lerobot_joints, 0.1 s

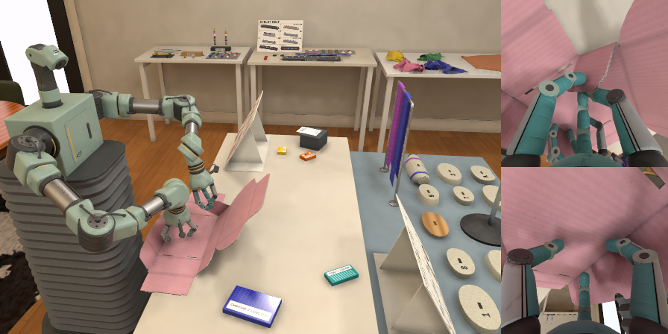R joints 64 33 -78 98 -122 93 36, 446 -79 26, -17 32 -93, -98 2 19, 71, tips 0 -43 146, 38 23 147, -38 22 147. L joints 86 18 -101 94 -132 84 55, 541 24 74, 23 -8 -97, 97 -1 23, 6, tips 0 4 146, 21 6 146, -5 -6 146. Torso joints 349. Base. Camera 896 -1203 942, -13 86 -48, 99 14 -2
{"right_j1.pos": 64.1, "right_j2.pos": 32.9, "right_j3.pos": -78.4, "right_j4.pos": 97.9, "right_j5.pos": -121.9, "right_j6.pos": 93.2, "right_j7.pos": 36.1, "right_grip.pos": 50, "right_thumb_x.pos": 0.0, "right_thumb_y.pos": -43.0, "right_thumb_z.pos": 146.5, "right_index_x.pos": 37.8, "right_index_y.pos": 22.6, "right_index_z.pos": 147.0, "right_middle_x.pos": -37.6, "right_middle_y.pos": 21.9, "right_middle_z.pos": 146.8, "left_j1.pos": 86.0, "left_j2.pos": 17.6, "left_j3.pos": -101.0, "left_j4.pos": 93.7, "left_j5.pos": -131.5, "left_j6.pos": 84.5, "left_j7.pos": 54.9, "left_grip.pos": 4, "left_thumb_x.pos": 0.0, "left_thumb_y.pos": 3.9, "left_thumb_z.pos": 145.8, "left_index_x.pos": 20.9, "left_index_y.pos": 5.9, "left_index_z.pos": 146.4, "left_middle_x.pos": -4.6, "left_middle_y.pos": -5.7, "left_middle_z.pos": 145.6, "t1.pos": 349.3, "forward.pos": 0.0, "left.pos": 0.0, "turn_left.pos": 0.0}

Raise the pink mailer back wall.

{"right_j1.pos": 62.1, "right_j2.pos": 32.6, "right_j3.pos": -78.5, "right_j4.pos": 95.7, "right_j5.pos": -121.2, "right_j6.pos": 91.6, "right_j7.pos": 33.9, "right_grip.pos": 62, "right_thumb_x.pos": 0.0, "right_thumb_y.pos": -52.9, "right_thumb_z.pos": 148.4, "right_index_x.pos": 56.8, "right_index_y.pos": 17.3, "right_index_z.pos": 147.9, "right_middle_x.pos": -37.8, "right_middle_y.pos": 22.2, "right_middle_z.pos": 146.9, "left_j1.pos": 83.9, "left_j2.pos": 15.5, "left_j3.pos": -101.2, "left_j4.pos": 91.4, "left_j5.pos": -131.0, "left_j6.pos": 86.9, "left_j7.pos": 59.5, "left_grip.pos": 0, "left_thumb_x.pos": 0.0, "left_thumb_y.pos": -6.0, "left_thumb_z.pos": 140.0, "left_index_x.pos": -3.0, "left_index_y.pos": 1.9, "left_index_z.pos": 137.9, "left_middle_x.pos": 6.0, "left_middle_y.pos": 3.2, "left_middle_z.pos": 137.7, "t1.pos": 348.5, "forward.pos": 0.0, "left.pos": 0.0, "turn_left.pos": 0.0}
